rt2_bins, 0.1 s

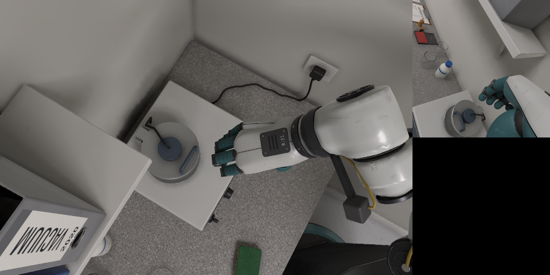R 311 -426 523, 3 -5 -100, 99 -13 3, 74, tips 15 3 125, 21 90 125, 4 93 125, -12 93 122, -27 92 108. Camera 417 -339 1121, -7 -25 -97, -97 25 1

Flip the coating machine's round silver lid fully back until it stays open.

0 135 125 118 122 126 115 86 128 122 127 128 129 127 128 126 128 128 128 128 128 128 128
